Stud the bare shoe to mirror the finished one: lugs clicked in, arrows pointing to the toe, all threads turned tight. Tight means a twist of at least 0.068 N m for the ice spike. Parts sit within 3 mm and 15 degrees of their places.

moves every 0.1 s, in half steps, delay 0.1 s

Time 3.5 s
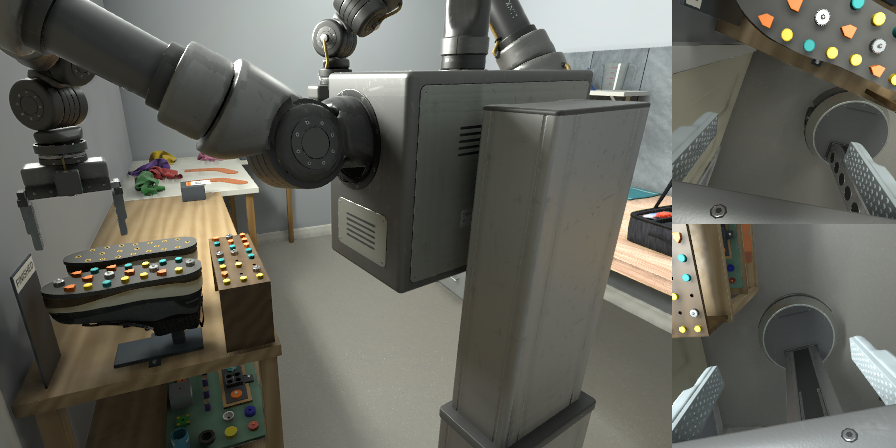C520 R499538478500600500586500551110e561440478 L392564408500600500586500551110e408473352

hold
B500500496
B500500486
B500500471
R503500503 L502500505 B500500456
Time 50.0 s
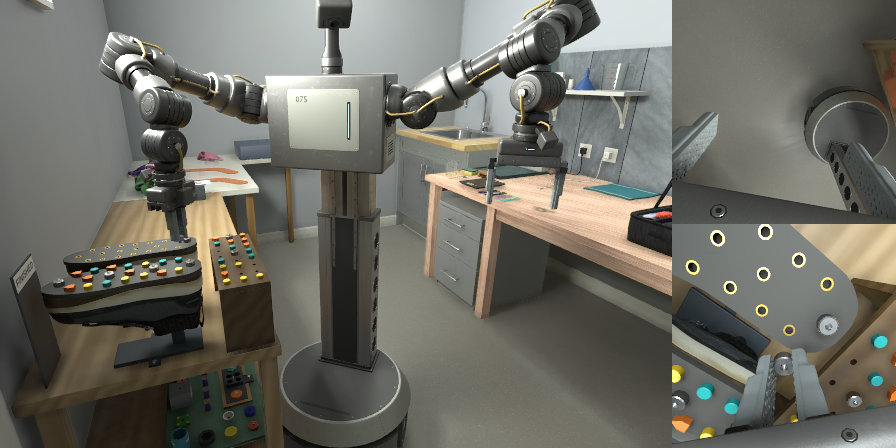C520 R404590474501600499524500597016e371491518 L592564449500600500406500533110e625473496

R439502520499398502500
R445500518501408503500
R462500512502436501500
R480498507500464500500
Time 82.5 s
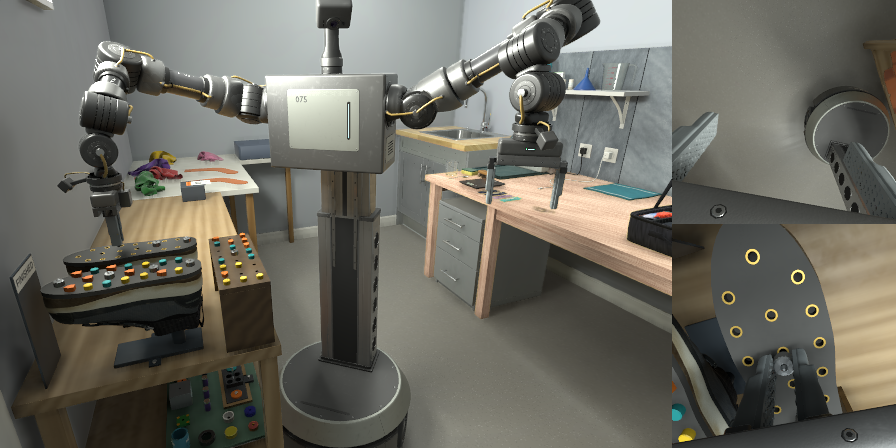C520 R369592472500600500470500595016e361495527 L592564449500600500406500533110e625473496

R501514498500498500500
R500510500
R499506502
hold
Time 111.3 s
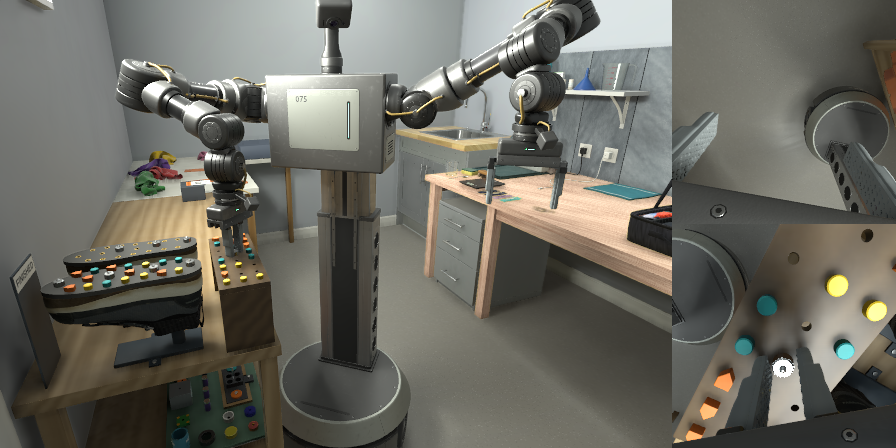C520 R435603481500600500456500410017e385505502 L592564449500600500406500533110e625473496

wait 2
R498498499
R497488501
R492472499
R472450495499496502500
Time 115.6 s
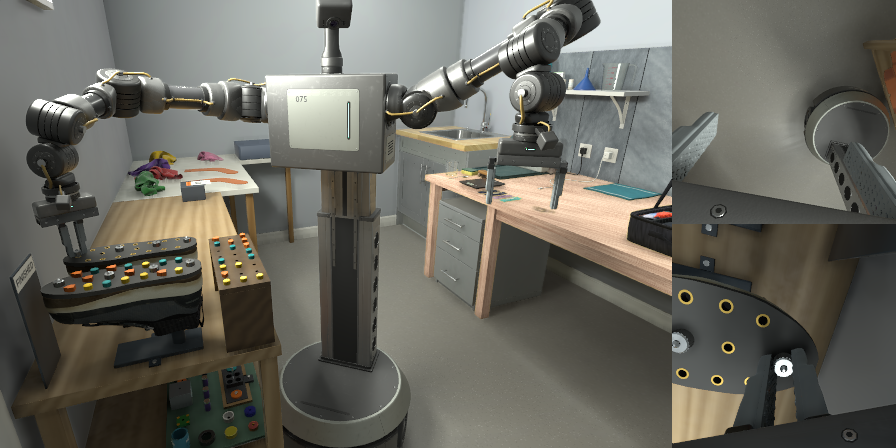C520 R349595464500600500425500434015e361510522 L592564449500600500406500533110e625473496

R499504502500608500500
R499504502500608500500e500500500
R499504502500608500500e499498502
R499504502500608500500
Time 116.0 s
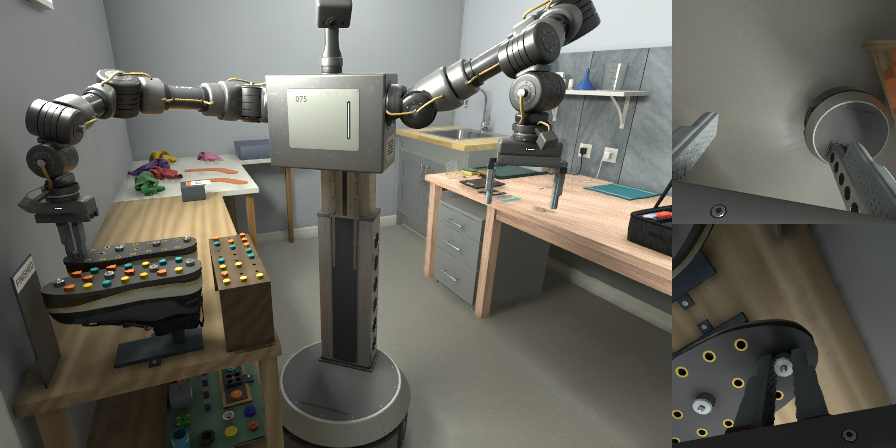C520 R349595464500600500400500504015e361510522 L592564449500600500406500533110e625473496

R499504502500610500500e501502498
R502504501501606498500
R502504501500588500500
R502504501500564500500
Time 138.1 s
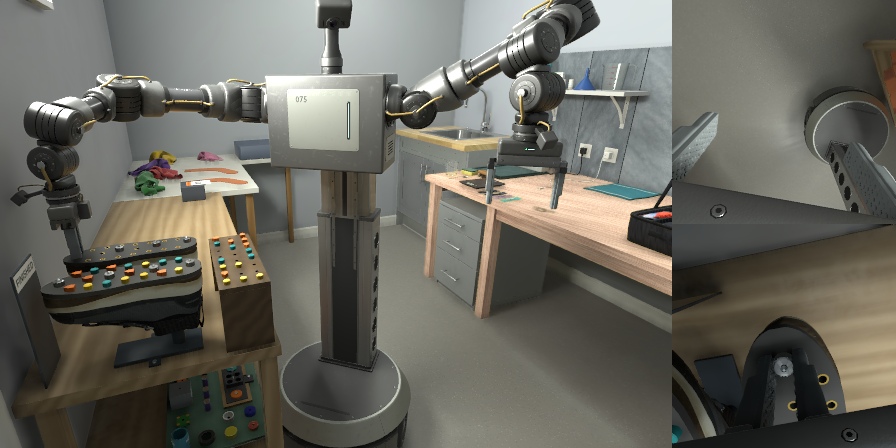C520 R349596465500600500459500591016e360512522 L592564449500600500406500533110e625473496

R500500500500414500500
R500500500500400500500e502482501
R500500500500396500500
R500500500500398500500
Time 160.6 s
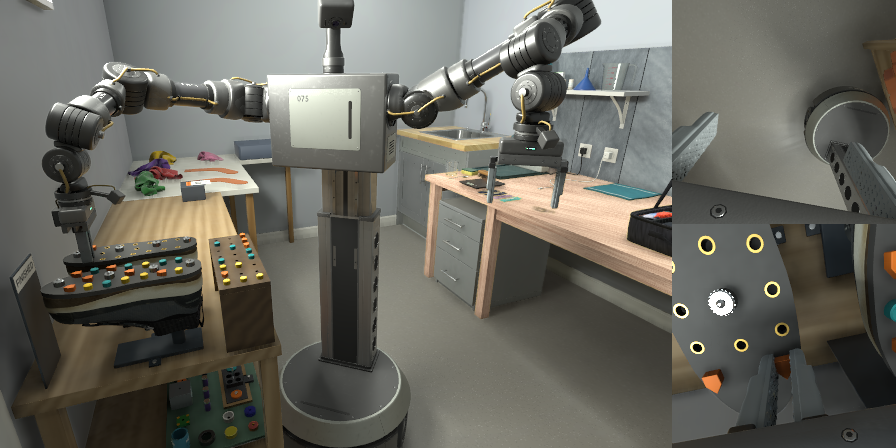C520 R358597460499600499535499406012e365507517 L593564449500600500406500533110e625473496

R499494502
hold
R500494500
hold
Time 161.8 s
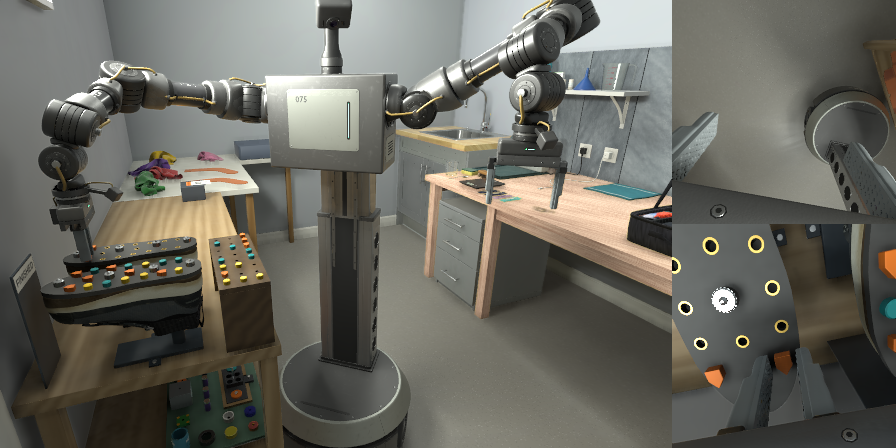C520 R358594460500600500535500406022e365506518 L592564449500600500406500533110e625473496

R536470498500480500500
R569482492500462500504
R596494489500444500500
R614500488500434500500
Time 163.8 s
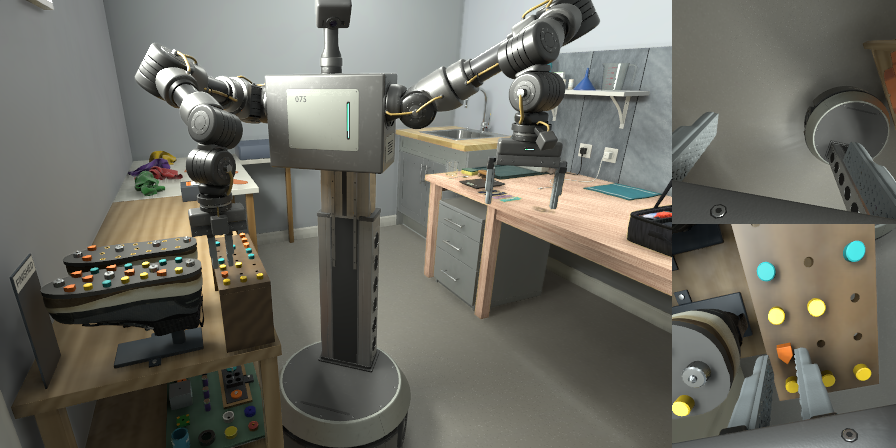C520 R436598452500600500593500536020e403498496 L592564449500600500406500533110e625473496

R502498501
hold
R500506500
R499516502
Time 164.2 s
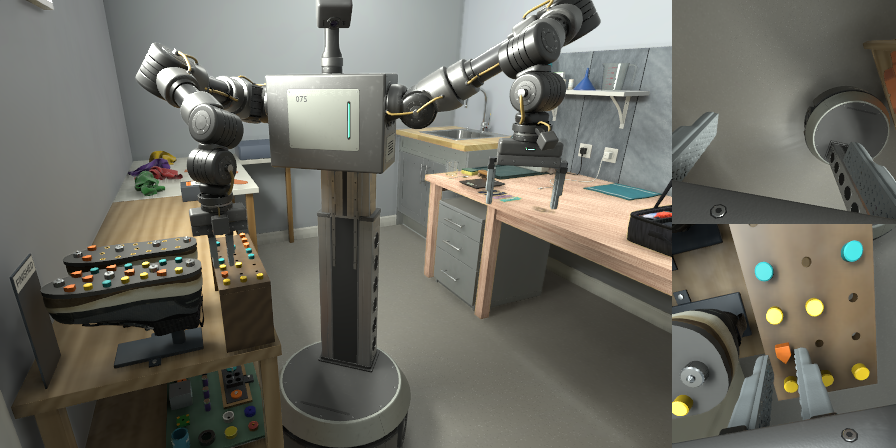C520 R436598452500600500593500536020e403498496 L592564449500600500406500533110e625473496

R499524502
R500524500
R500518500498502499500
R500512500
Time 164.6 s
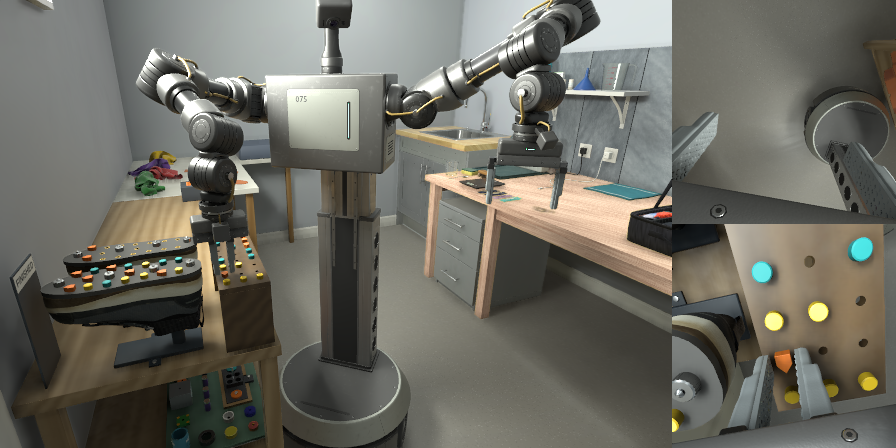C520 R436602452500600500593500536020e403501495 L592564449500600500406500533110e625473496

R500506500500500500480
hold
R500500500
hold
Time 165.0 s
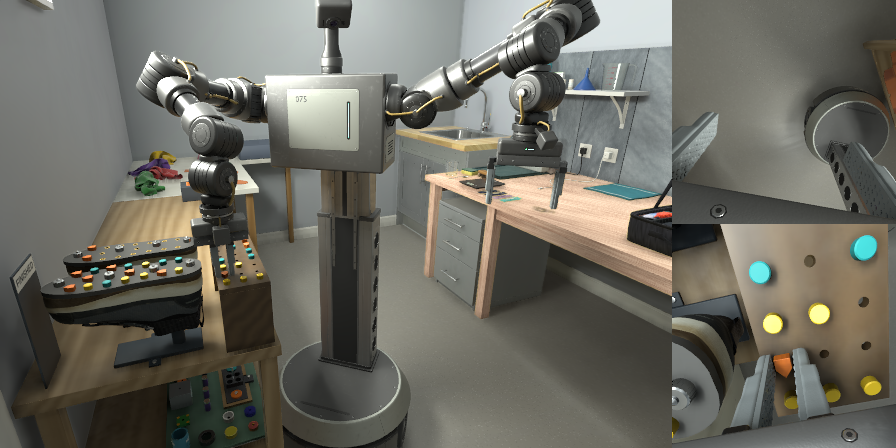C520 R436603452500600500593500536013e403502495 L592564449500600500406500533110e625473496

hold
hold
R499492502
R499480502
R495458502500504500500
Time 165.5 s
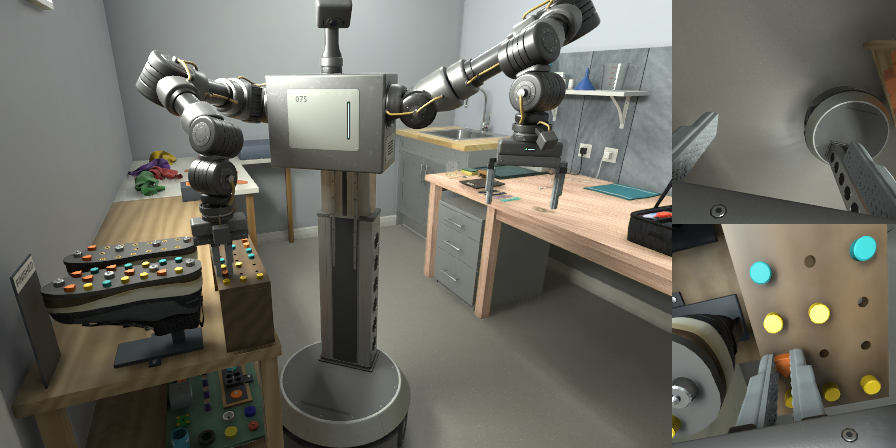C520 R436602452500600500593500536012e403502495 L592564449500600500406500533110e625473496

R488434503500508500500
R464428508500522500500
R430442516500542500500
R401468523500558500500
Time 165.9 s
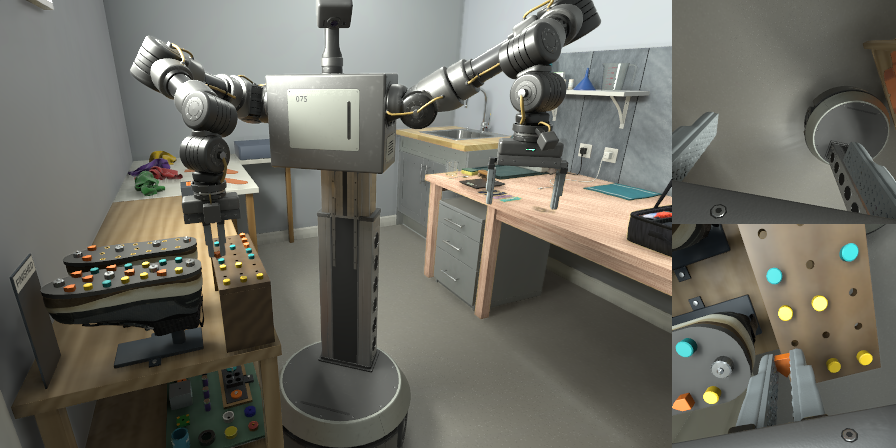C520 R431590453500600499597500525012e399495498 L592564449500600500406500533110e625473496

R382488526500568500500e417496547
R377500528501574498500e418502550
R377504528503574499500e422510549
R377504528502574501500
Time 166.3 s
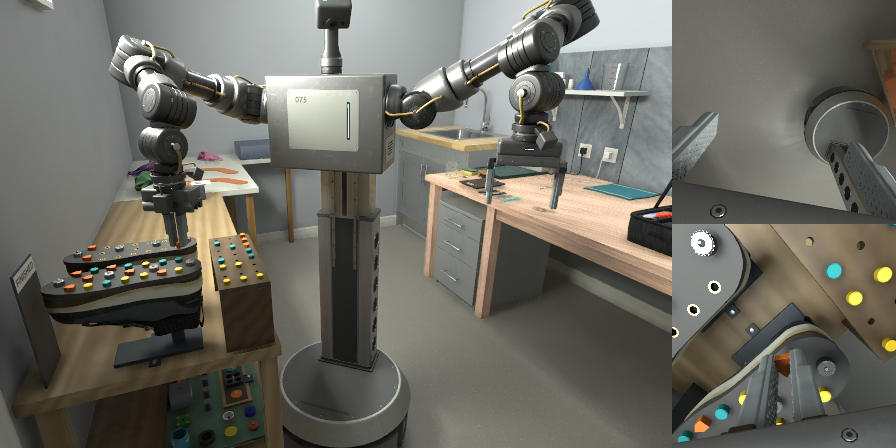C520 R408588458501600500597499477012e383493507 L592564449500600500406500533110e625473497

R381508530499574502500
R379508529499574502500
R377508528500574500500
R382506526500570500500
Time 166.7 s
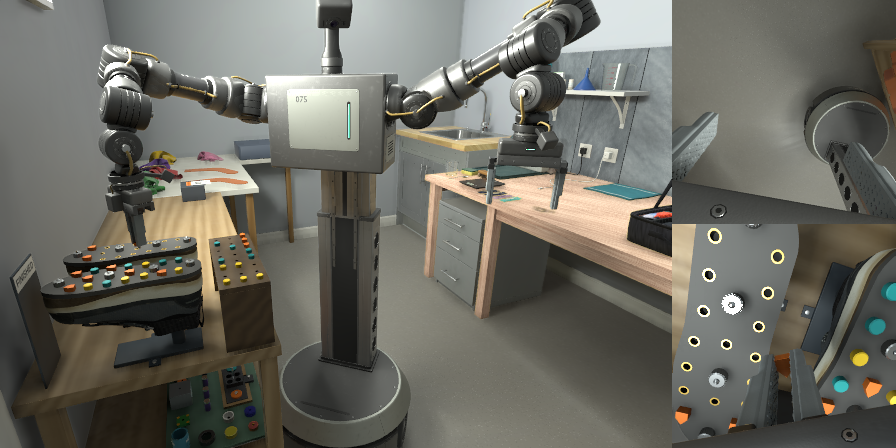C520 R383589464500600500573499431012e368497518 L592564449500600500406500533110e625473496

R392506523500566500500
R415504520502552501500
R449502513502532501500
R476500505499516502500
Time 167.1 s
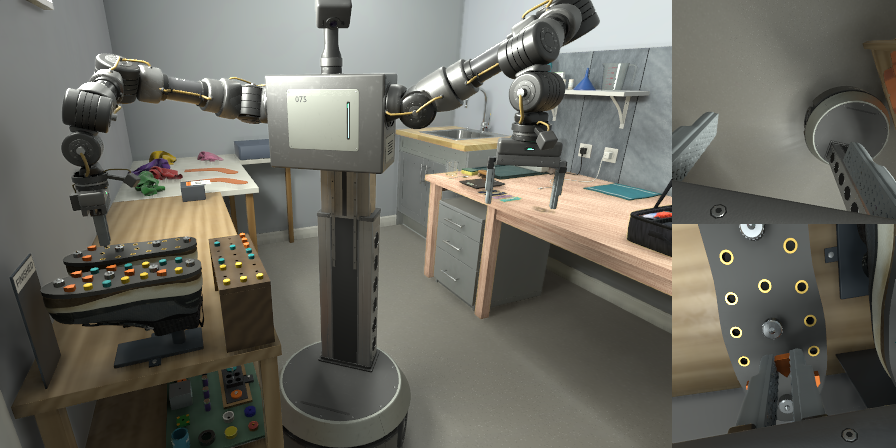C520 R363590469501600500538500408012e359501526 L592564449500600500406500533110e625473496

Re498494504
hold
hold
hold
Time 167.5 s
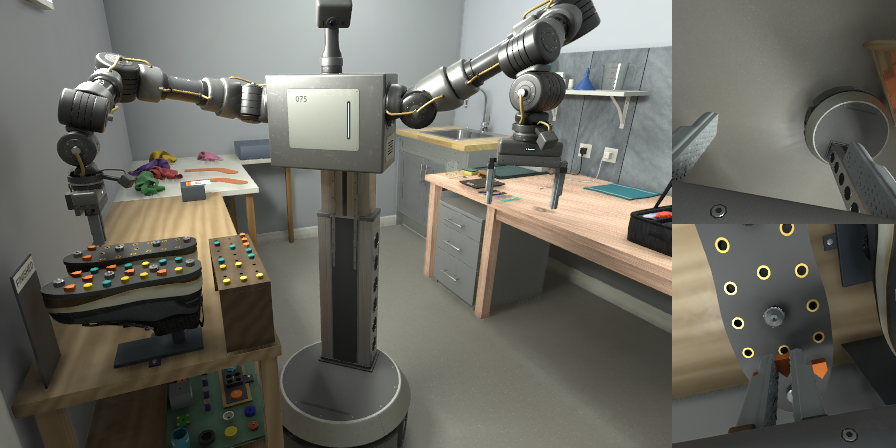C520 R361590469500600500534500406012e359500527 L592564449500600500406500533110e625473496

R500510500500498500500
R500520500500496500500
R500524500
R498520499500498500500
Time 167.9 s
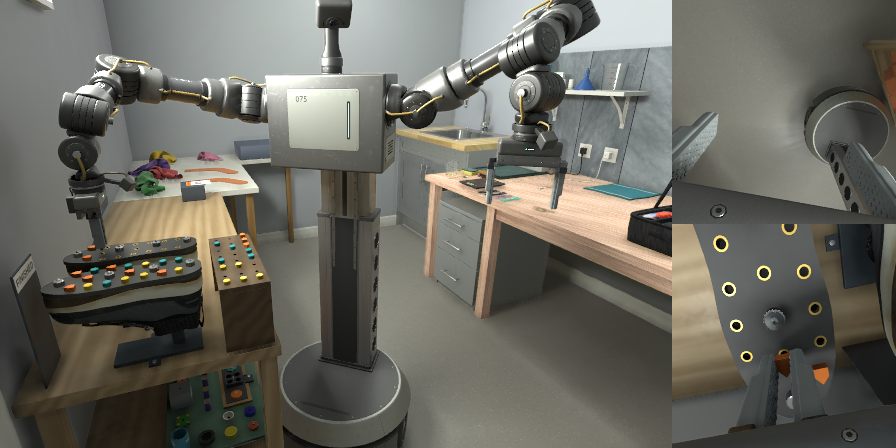C520 R361593469500600500536500407012e359502527 L592564449500600500406500533110e625473496

R500516500
R500512500
R500506500
R500502500
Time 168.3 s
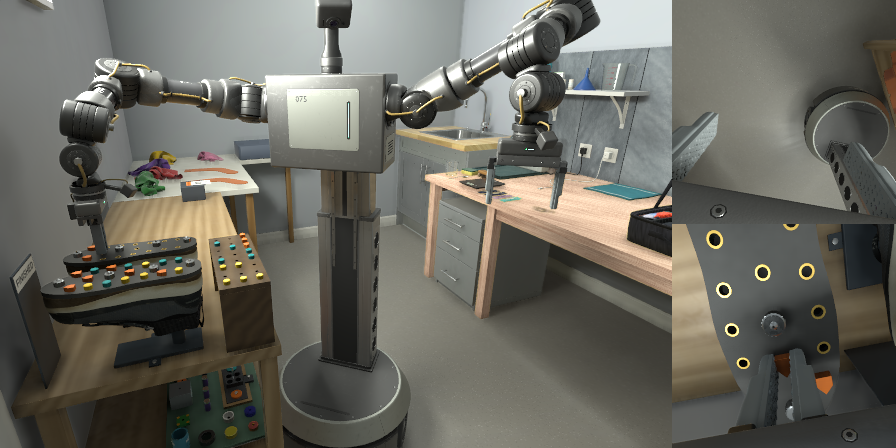C520 R361596469500600500536500407012e359504526 L592564449500600500406500533110e625473496

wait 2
R500524500
R500544500
R500546500
R500540500
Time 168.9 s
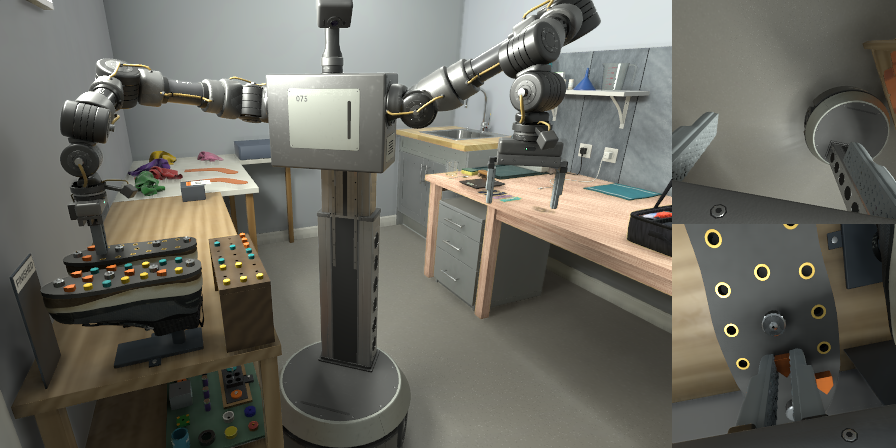C520 R361596469499600499536499407013e359505526 L592564449500600500406500533110e625472496

R500518500
R500500500
R500494500
hold
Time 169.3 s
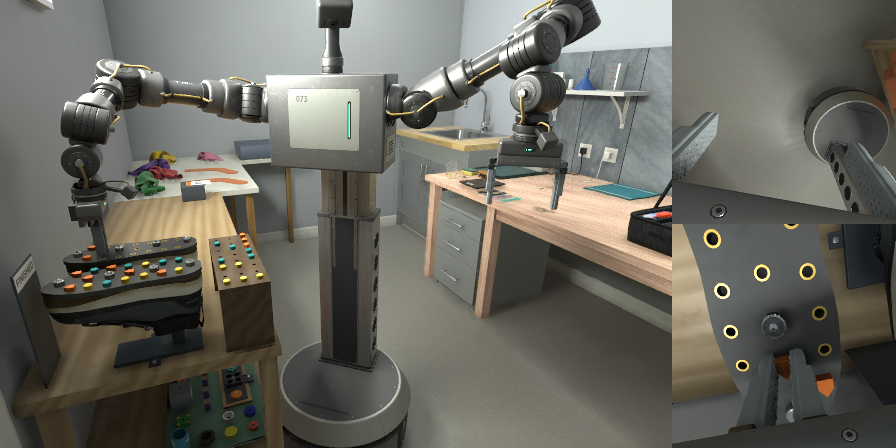C520 R361597469500600500536500407012e359505526 L592564449500600500406500533110e625473496

hold
hold
hold
R500496500500500500510
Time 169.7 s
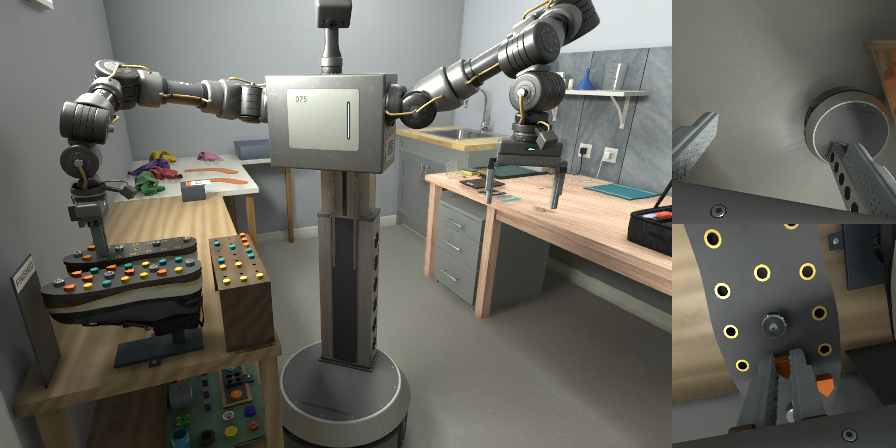C520 R361597469500600500536500407012e359505526 L592564449500600500406500533110e625473496

R500496500500500500504
hold
R500494500
R500490500
R502482501500498500504
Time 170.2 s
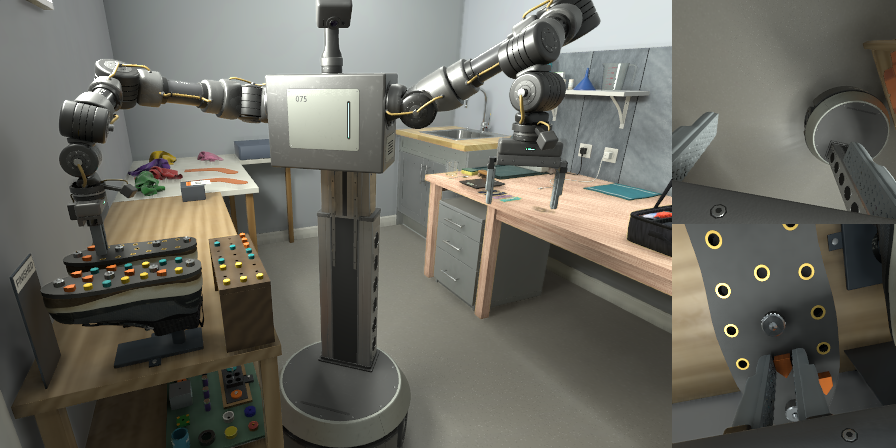C520 R361596469500600500536500407016e359504526 L592564449500600500406500533110e625473496

R509476504500494500500
R522478509500488500500
R555486519500470500500
R589494527500450500500e502480505
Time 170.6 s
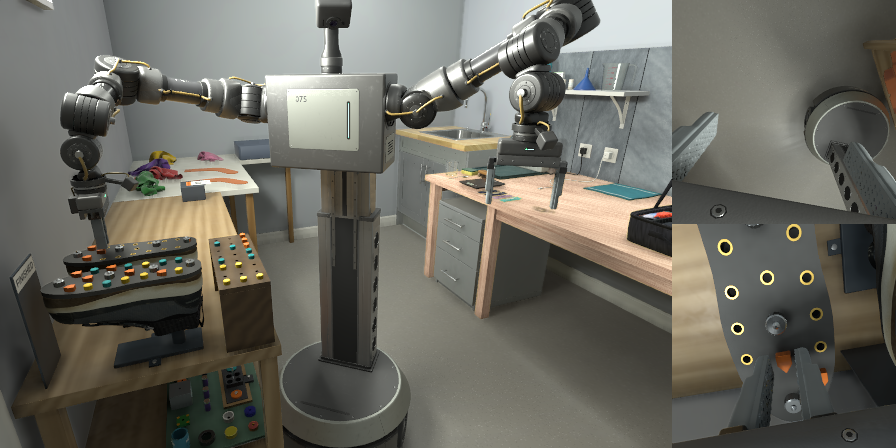C520 R363592470500600500540500408020e358502527 L592564449500600500406500533110e625473496

R614498533500436500500e511476496
R625500538500430500500
R629500540500428500500
R629500540501426498500
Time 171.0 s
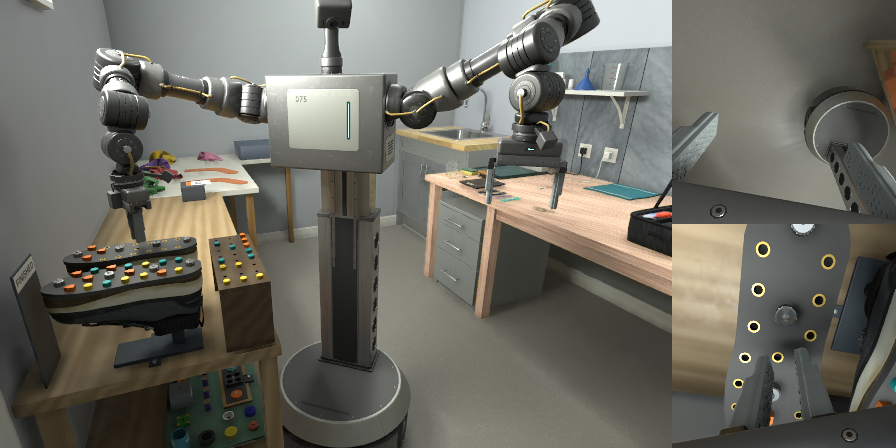C520 R384591476500600499573500431020e360497527 L592564449500600500406500533110e625473496

R629502540503426499500
R629508540503426499500e553488447
R629516540500428500500e563494440
R627522539500428500500e569502436
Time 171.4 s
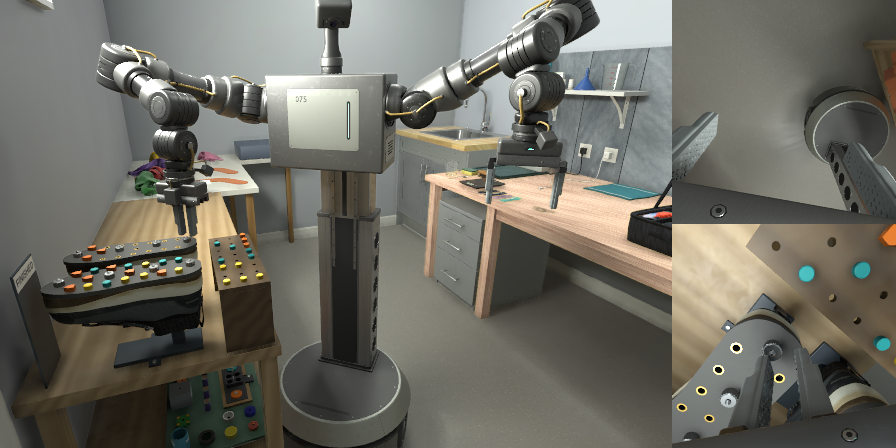C520 R410592484500600500597500478020e368495518 L592564449500600500406500533110e625473496

R619524538501432498500e578512435
R604524531501442498500e575512443
R571518522501460498500
R542512514501476498500
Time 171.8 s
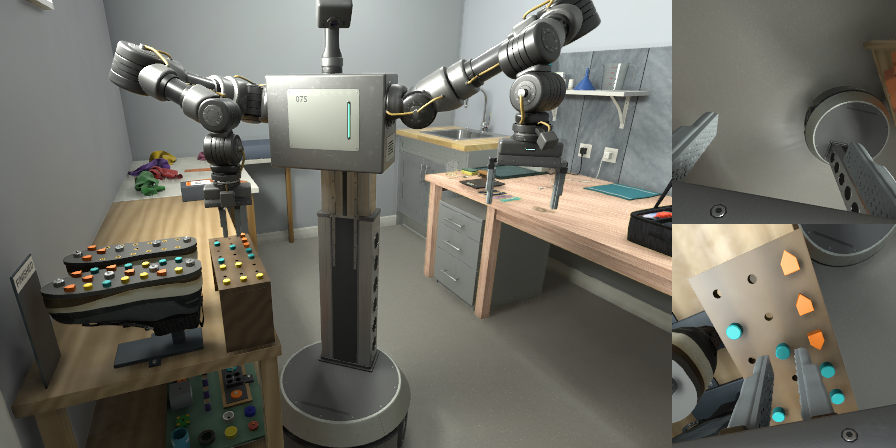C520 R434596492500600500597500524020e383496506 L592564449500600500406500533110e625473496

R515504504
R504502502500498500500
hold
hold
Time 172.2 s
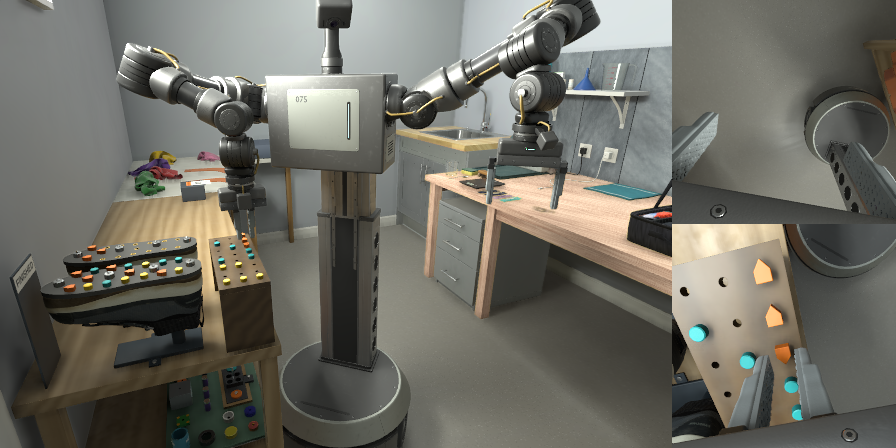C520 R440598493500600500594500535020e388497503 L592564449500600500406500533110e625473496

hold
R499510502500498500500
R497522501500496500500
R497526501
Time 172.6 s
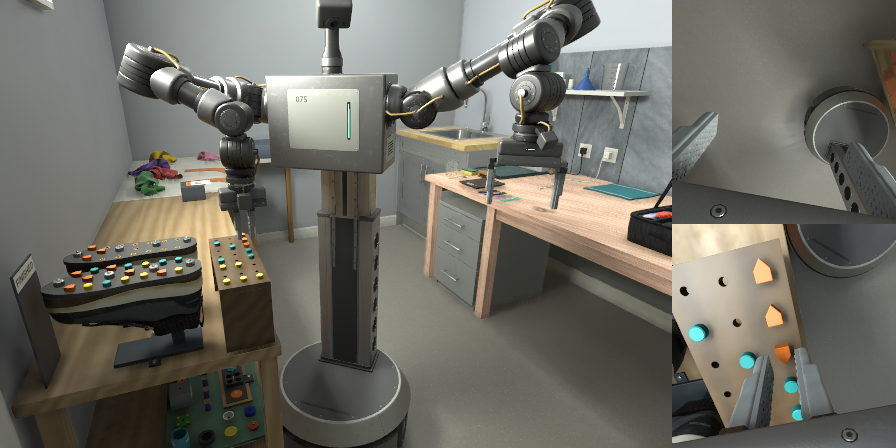C520 R440598493500600500594500535020e388498502 L592564449500600500406500533110e625473496

R500522500
R500514500
R500510500500500500480
hold
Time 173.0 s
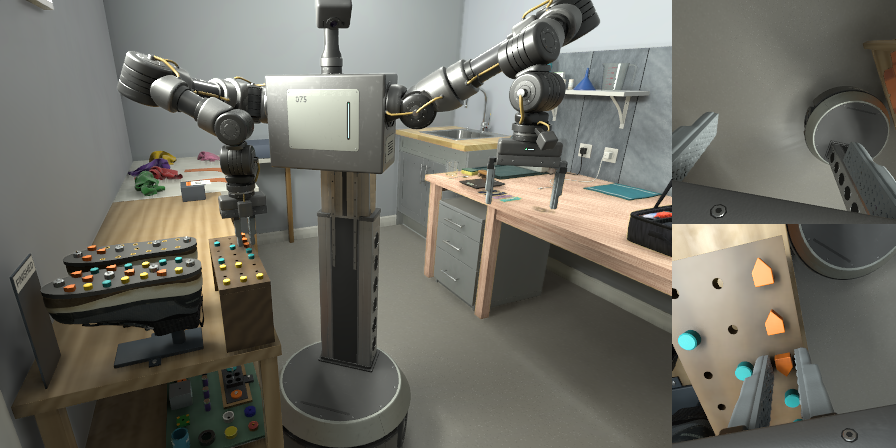C520 R440603493500600500593500536020e388502501 L592564449500600500406500533110e625473496

hold
hold
hold
hold
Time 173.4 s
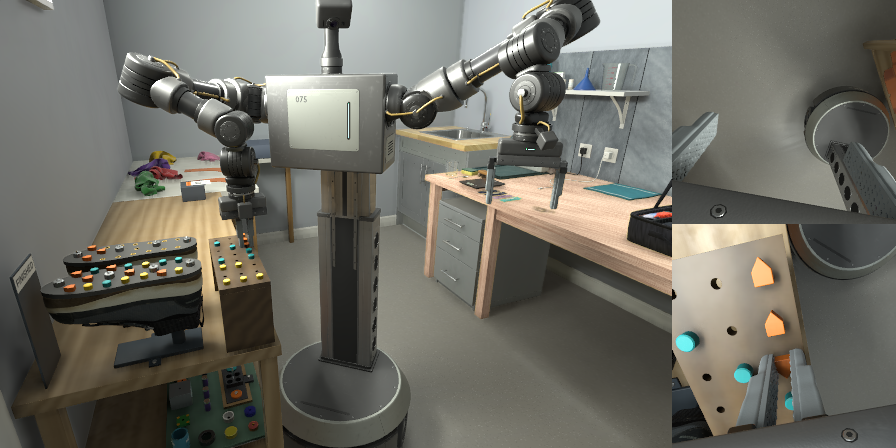C520 R439603493500600500593500536012e388502501 L592564449500600500406500533110e625473496

R500498500
R500488500
R494474498500504500500
R474452489500518500500
R450438479500534500500
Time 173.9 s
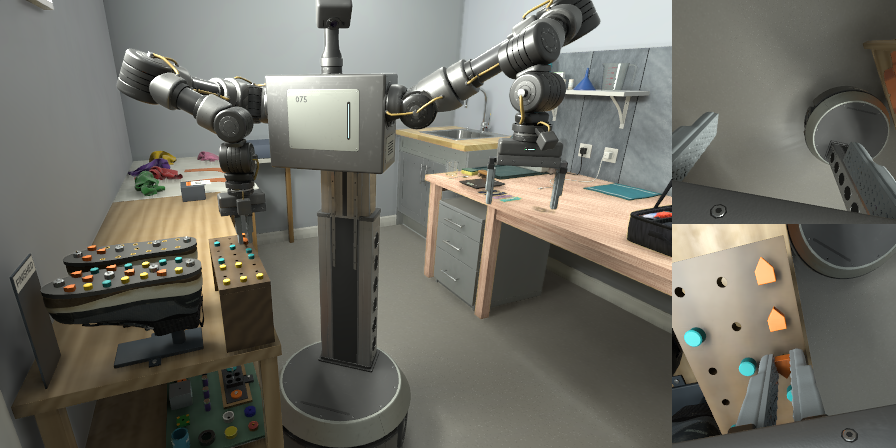C520 R439600493500600500594500534012e388500502 L592564449500600500406500533110e625473496

R419444465500554500500
R394462457500570500500
R382482450500580500500e435494555
R380496449500580500500e445504548
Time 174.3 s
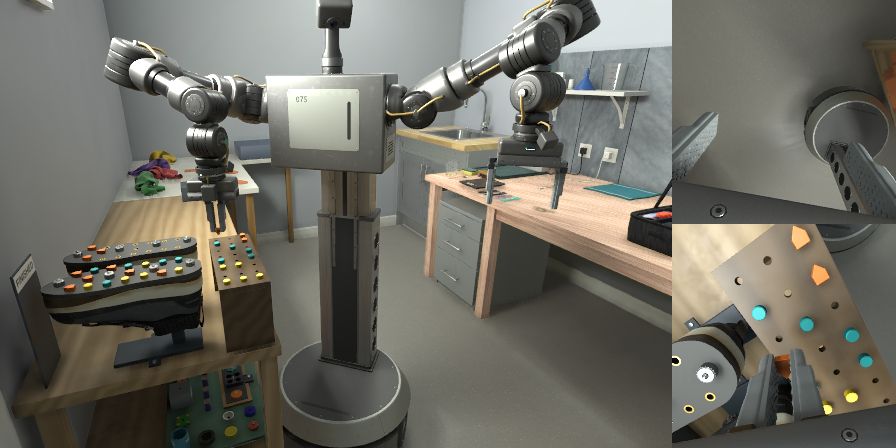C520 R422590485500600500600500494012e376493512 L592564449500600500406500533110e625473496

R381500447500582500500e455510539
R381500447499582502500
R381500447499582502500
R382502450499580502500
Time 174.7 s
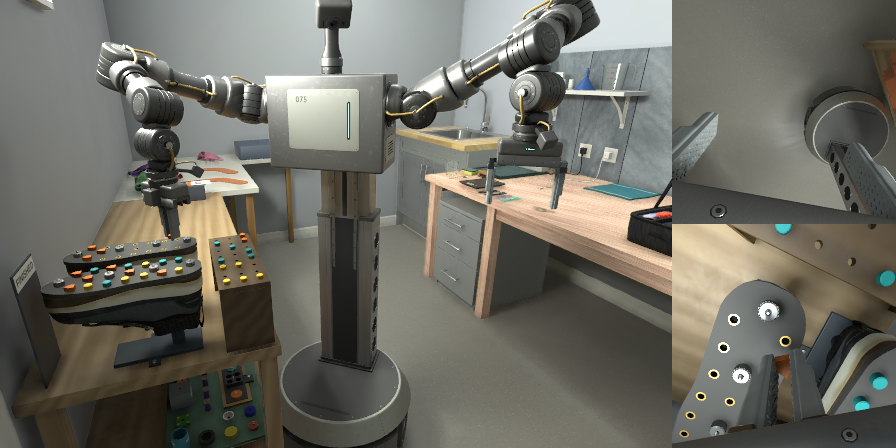C520 R397590475501600500580500440012e366495520 L592564449500600500406500533110e625473497

R390504453499574502500
R403502457499566502500
R433502469499546502500
R464500482499526502500
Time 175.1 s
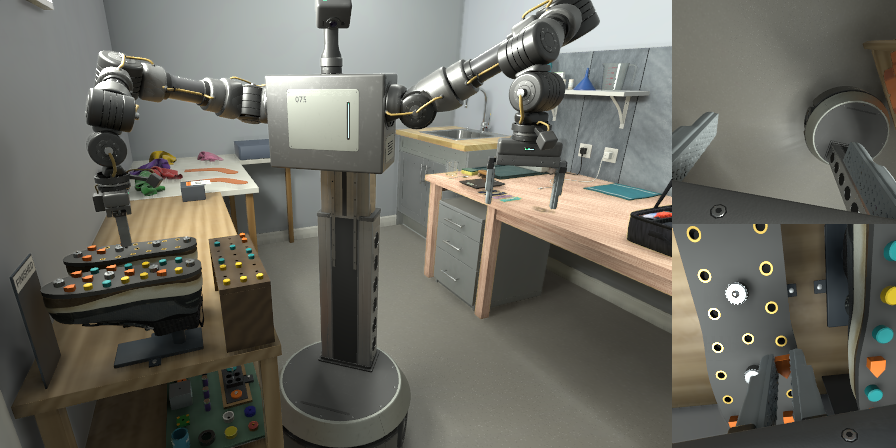C520 R376590465501600500541500409012e363500522 L592564449500600500406500533110e625473497

hold
R498498499
R502500501500500500500
hold
